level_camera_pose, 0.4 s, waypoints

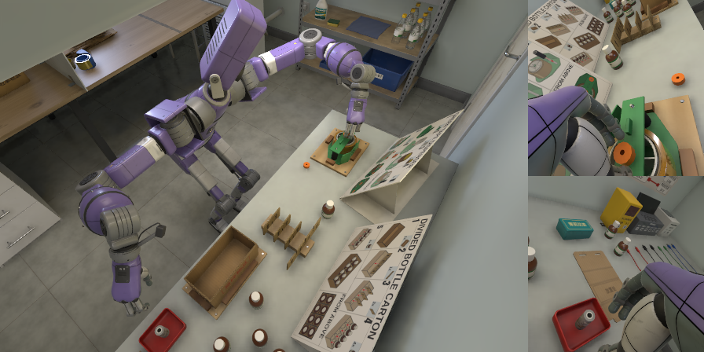R -330 758 185, 0 100 0, -3 0 -100, 40, tips 15 20 125, 23 74 125, 6 74 125, -10 40 66. L 313 830 823, 0 100 2, 16 -2 99, 32, tips 14 -23 124, 23 -70 126, 7 -71 125, -10 -41 64. Base. Camera 935, -3 81 59, 100 3 0
R418690296500600500497500400040t500500500i500500500m500500500r500500500 L578708456500600502516498599032t500500500i500500500m500500500r500500500 B500500500

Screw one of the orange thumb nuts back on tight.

Rm500499500 L578707455500600500441500581033t501501501r500500502
